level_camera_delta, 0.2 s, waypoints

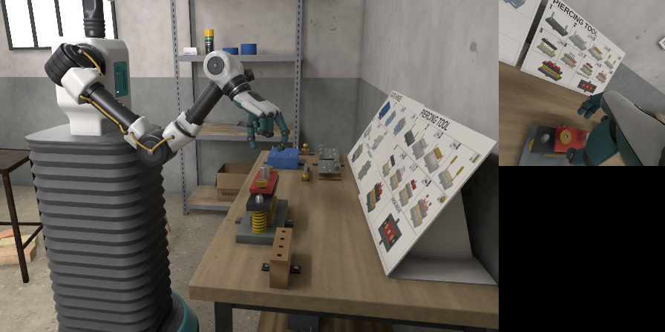R 43 224 938, 7 100 -4, 87 -8 -50, 59, tips 14 9 124, 24 83 126, 6 83 125, -10 41 64, -22 39 59. Base. Camera 411, 0 28 96, 100 1 0

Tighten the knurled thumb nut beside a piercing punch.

R483471504494491486499t500502500i500500500m500500500r500500501l500500501 B500500500
